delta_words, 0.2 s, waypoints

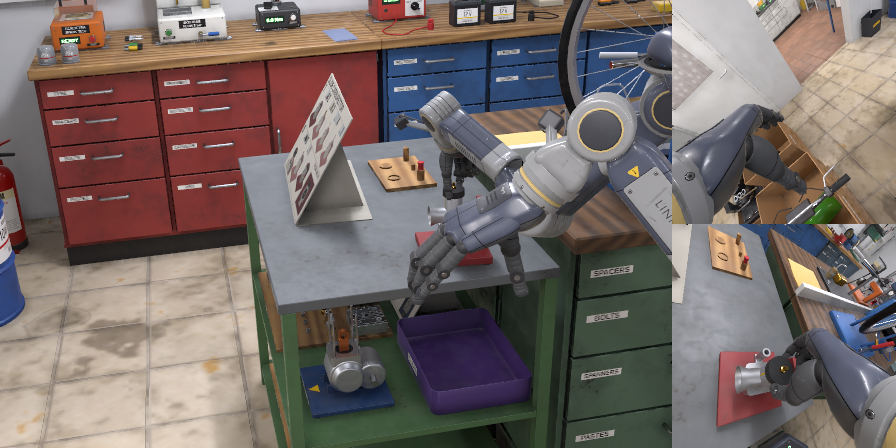R 228 743 1762, -1 100 -1, 49 1 87, 27, tips 14 18 124, 15 75 125, 6 45 63, -10 42 56, -22 41 51. L 133 490 876, -6 100 7, 100 7 -3, 96, tips 15 12 123, 21 -106 124, 4 -106 125, -13 -107 122, -28 -104 102. Base. Camera 900, -2 42 91, 100 4 0

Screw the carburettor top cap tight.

R left 1 cw 27 tipright 1 close 15t503515498i502486498m500500500r500501500l501499500 L away 1 tipaway 0 B500500500
